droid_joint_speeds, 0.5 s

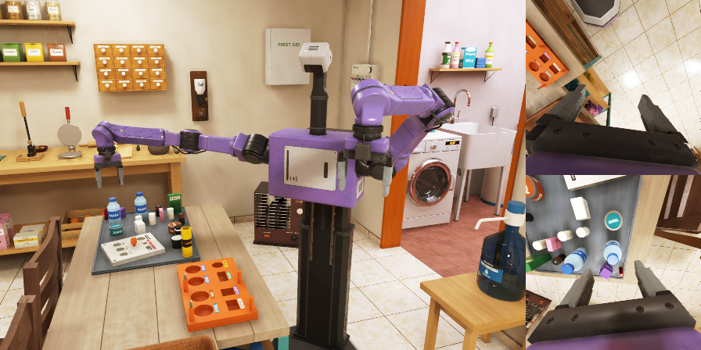R joints 137 87 54 45 41 123 -146, 327 -786 1038, 0 0 -100, 87 -50 0, 73. L joints 152 33 38 80 -4 -115 62, 519 273 1231, 0 0 -100, 0 100 0, 94. Torso joints 767. Base. Camera 1445 457 1534, -86 -42 -29, -44 90 0

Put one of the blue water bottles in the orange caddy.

[-0.16, 0.07, -0.12, 0.07, 0.36, -0.35, 0.22, 0.22, 0.00, 0.00, 0.00, 0.00, 0.00, 0.00, 0.00, 0.00, 0.000, 0.000, 0.000, 0.000]
